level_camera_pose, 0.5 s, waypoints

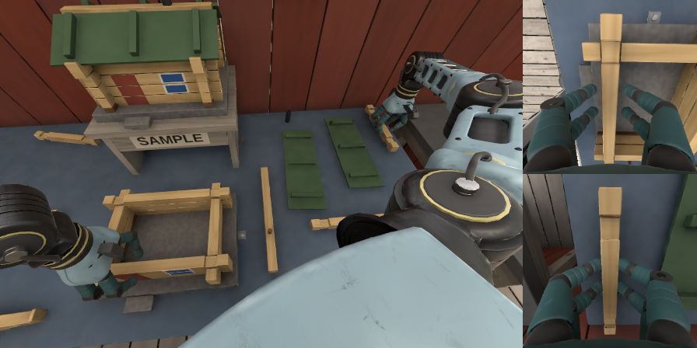R 440 504 565, 0 100 0, -100 0 -8, 15, tips 19 -15 129, 19 16 130, -19 16 130, -19 -16 130. L -267 431 82, 2 100 0, -9 0 100, 34, tips 18 25 131, 19 -25 131, -19 -25 131, -19 25 131. Base. Camera 1337, 0 82 58, 100 0 0
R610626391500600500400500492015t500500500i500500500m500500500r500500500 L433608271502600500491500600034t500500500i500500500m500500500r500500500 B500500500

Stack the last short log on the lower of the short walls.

R592613378500600500402500479000t500526486i500461473m500461473r500539473 L414601267502600500479500598035i500500499
